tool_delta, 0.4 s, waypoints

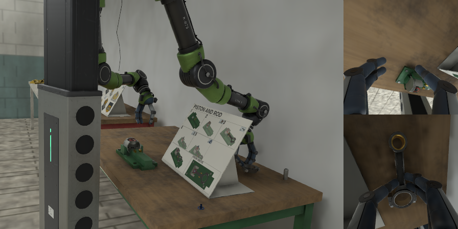R 331 405 1275, 15 99 7, 93 -17 32, 12, tips 0 -12 144, 12 15 147, -12 18 146. L -120 316 1606, 2 98 -18, 74 -13 -66, 62, tips 0 40 146, 12 -39 147, -12 -39 147. Base. Camera 451, 1 17 99, 100 -6 0

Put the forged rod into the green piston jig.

R603503463502513491489t500526485i500474487m500479491 L500500500500500500501t500500500i500500500m500499500 B500500500
